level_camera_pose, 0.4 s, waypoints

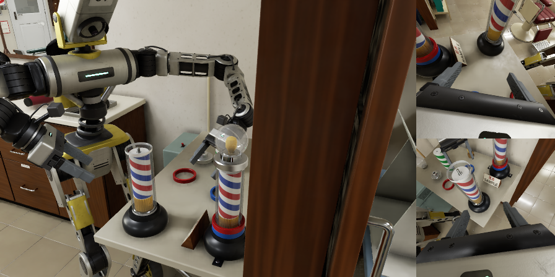R -277 362 627, 66 71 25, 37 -1 -93, 76. L -12 475 826, -62 63 -46, -59 1 81, 102. Base. Camera 1399, 0 42 91, 100 0 0
R431591407566571525537499407076 L497619457438563454441501581102 B500500500

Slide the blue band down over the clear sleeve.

L516639467431556455446501584102
